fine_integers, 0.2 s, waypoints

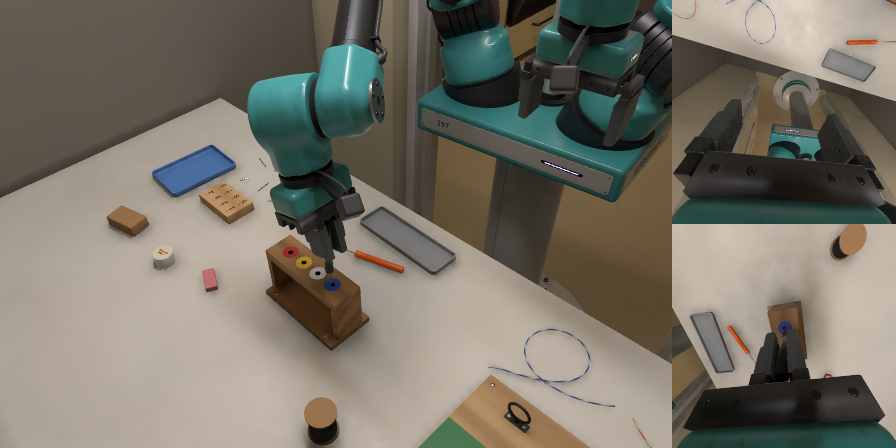R 747 43 171, 4 26 -96, 100 -9 1, 11. L 518 240 326, 0 0 -100, 0 -100 0, 94. Camera 1120 442 690, -52 -54 -66, -67 74 -7
74680,4269,17122,-21814,-19937,-3040,1128,51794,24013,32570,31415,0,16,9400

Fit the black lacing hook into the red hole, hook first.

74624,4177,17420,-21813,-19931,-3019,744,51797,24014,32570,31414,1,16,9400
